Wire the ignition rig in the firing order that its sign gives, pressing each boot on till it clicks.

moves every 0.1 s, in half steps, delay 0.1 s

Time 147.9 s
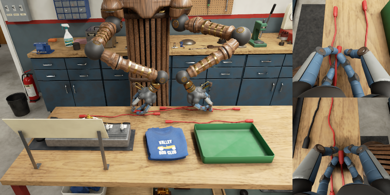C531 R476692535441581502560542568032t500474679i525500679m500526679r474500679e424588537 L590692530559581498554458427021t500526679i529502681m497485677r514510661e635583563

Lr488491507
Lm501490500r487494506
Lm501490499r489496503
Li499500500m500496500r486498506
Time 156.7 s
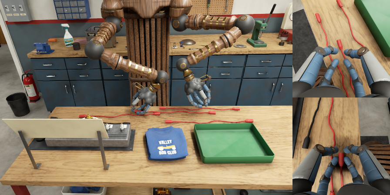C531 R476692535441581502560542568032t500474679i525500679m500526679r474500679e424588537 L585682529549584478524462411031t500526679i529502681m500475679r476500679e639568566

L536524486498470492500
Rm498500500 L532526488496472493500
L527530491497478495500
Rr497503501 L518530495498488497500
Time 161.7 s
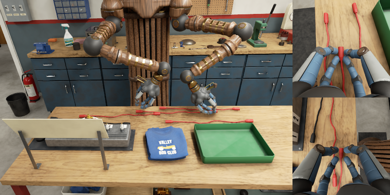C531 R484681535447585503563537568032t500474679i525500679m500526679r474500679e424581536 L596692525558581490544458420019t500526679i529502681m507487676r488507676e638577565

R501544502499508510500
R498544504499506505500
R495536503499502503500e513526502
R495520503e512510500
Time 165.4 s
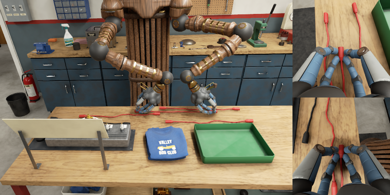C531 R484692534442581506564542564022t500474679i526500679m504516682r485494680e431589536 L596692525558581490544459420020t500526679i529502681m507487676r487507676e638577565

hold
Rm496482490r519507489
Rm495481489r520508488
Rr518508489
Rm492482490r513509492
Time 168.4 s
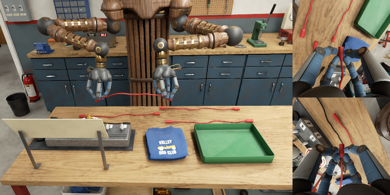C531 R421658521487596474598516509021t500475679i526500679m507515681r490492678e341565591 L520651505509594467594481472019t500526679i529502681m507487676r488507676e617579548

R435488484484512484500 L404484481484486521500
R436488486485512486500 L404484481486486520500e433524467
R438490485484514484500 L405486483486486520500e425524469
R440490484484514484500 L404486481484486521500e427526473
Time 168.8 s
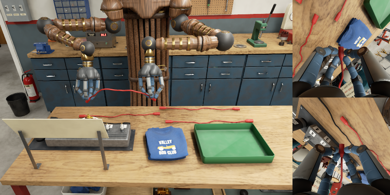C531 R406655517495593464600504498021t500475679i526500679m507515681r490492678e332568612 L498647500500591458599493485019t500526679i529502681m507487676r488507676e602583541

R440492484484514484500 L403490484485486522500e429530476
R442492483484514484500 L403490484485484522500e421534479
R444490483483514482500 L402490482484484521500e417528481
R447492484483514482500 L401494485484486521500e418532485
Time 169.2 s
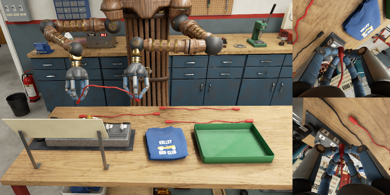C531 R393653512502589454599491487021t500475679i526500679m507515681r490492678e327575629 L476644496492585448600508497019t500526679i529502681m507487676r488507676e586587536

R449496483481516483500 L401496485482486522500e415534489
R451496479481516483500 L401496485483484523500e417532492
R454498476481516483500 L402500482483484523500e415530496
R458498471483516482500 L404502477481484523500
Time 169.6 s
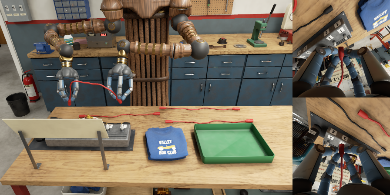C531 R381652507507581442595476478021t500475679i526500679m507515681r490492678e326585643 L453642492486577438597523507019t500526679i529502681m507487676r488507676e567591533

R463500464483516482500 L406504469481484523500
R468500456481516483500 L410508464482484524500
R476504447480516481500 L414512455483484523500e417532513
R481506439481514483500 L421514446482484522500e417526516
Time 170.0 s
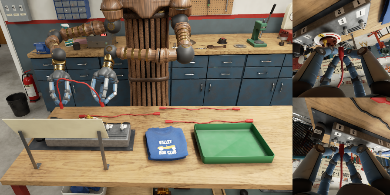C531 R372651499510572431587460472021t500475679i526500679m507515681r490492678e327597648 L431643485483566427590541516019t500526679i529502681m507487676r488507676e548598534

R488508435485512486500 L437512442483486519500e431524516
R495508436487510489500 L456514443488490516500e446520515
R502506443492506493500 L477510448492496509500
R504504454496504498500 L493508456496500505500
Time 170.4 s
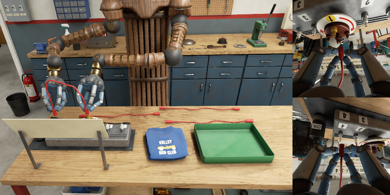C531 R368653484511563423579447469021t500475679i526500679m507515681r490492678e330609643 L416645472483556419581554521019t500526679i529502681m507487676r488507676e533601537

R503502468 L503504468
R503500482 L505502481
R503498494 L503500494
R503498501498500501500
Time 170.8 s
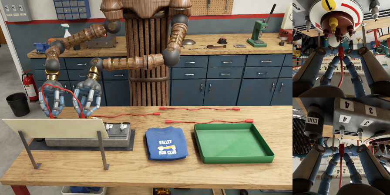C531 R368654476511561422578446469021t500475679i526500679m507515681r490492678e331611635 L415646464482555418580556520019t500526679i529502681m507487676r488507676e532602538

hold
R502500503
hold
hold
R504500502 L504500502
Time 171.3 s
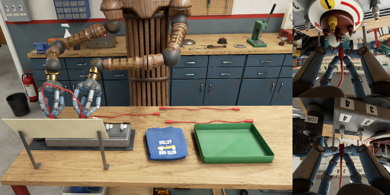C531 R368654476511561421578446469021t500475679i526500679m507515681r490492678e331612635 L415646464482555418580556520019t500526679i529502681m507487676r488507676e532602538

hold
L504500502
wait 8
R502506503 L501514506498498501500
R501514502 L500528507
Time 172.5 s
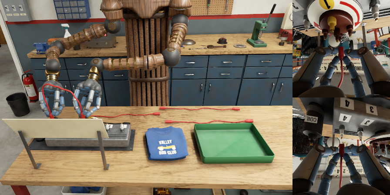C531 R368654476511561421578446469021t500475679i526500679m507515681r490492678e331612635 L415646463482555418580556520019t500526679i529502681m507487676r488507676e532602538

R501518502 L499528505500498500500
R501518502502500499500 L502518503504500500500
R502514503 L502510503517500497500
R503508505 L503502501527500494500e470484504
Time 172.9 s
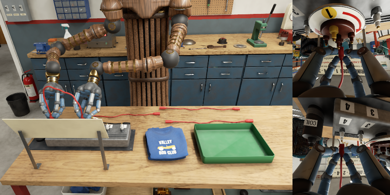C531 R368657475511561422578446469021t500475679i526500679m507515681r490492678e332614635 L414652464483555419580556521019t500526679i529502681m507487676r488507676e531605539

R503508505 L501498502531502494500
R502508503 L501498502533502493500
R502508503 L501500502533502493500
R502508503 L502500503533502493500
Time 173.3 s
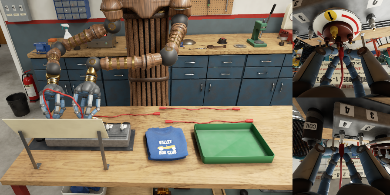C531 R368659476511562422578446468021t500475679i526500679m507515681r490492678e332615635 L414653464486572432583546532020t500526679i529502681m507487676r487507676e527600539

R502510503 L501500502533502493500
R504508502 L501498502530502492500
L502500503520502495500
R502502503
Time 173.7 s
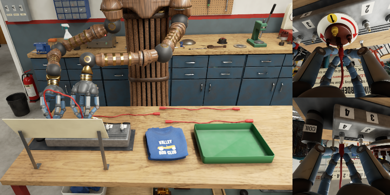C531 R368661476511561422578446468021t500475679i526500679m507515680r489492678e333616636 L414653464490587451586533540020t500526679i529502681m506487676r487507676e520596540

hold
hold
R502508503e505498465 L503512505e474500510
R501516506e507504468 L504520507
